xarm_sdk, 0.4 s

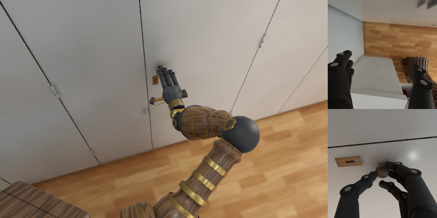R 673 -453 916, 100 1 0, 0 -2 100, 24, tips 0 -21 144, 23 14 146, 0 21 146, -23 -2 142. L 509 687 1045, 0 0 -100, 0 -100 0, 126, tips 0 76 145, 23 -74 147, 0 -74 147, -23 -74 147. Camera 5 -245 1865, 47 -15 -87, -29 -96 0
right.set_servo_cartesian([672.7, -452.7, 916.4, 90.2, -0.9, 90.4])
right.set_gripper_position(163)
right.move_thumb(0.0, -20.9, 144.3)
right.move_index(23.0, 14.2, 146.2)
right.move_middle(0.0, 21.0, 146.2)
right.move_ring(-23.0, -2.3, 141.7)
left.set_servo_cartesian([508.5, 687.5, 1045.5, -180.0, 0.0, 0.0])
left.set_gripper_position(850)
left.move_thumb(0.0, 75.8, 144.9)
left.move_index(23.0, -74.1, 146.5)
left.move_middle(0.0, -74.1, 146.5)
left.move_ring(-23.0, -74.1, 146.5)

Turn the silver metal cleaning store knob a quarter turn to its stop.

right.set_servo_cartesian([672.0, -450.6, 914.6, 90.4, -23.7, 90.2])
right.set_gripper_position(62)
right.move_thumb(0.0, -1.0, 136.3)
right.move_index(23.0, 1.7, 141.5)
right.move_middle(0.0, 9.1, 142.3)
left.set_servo_cartesian([508.3, 687.9, 1045.3, -180.0, 0.0, 0.0])
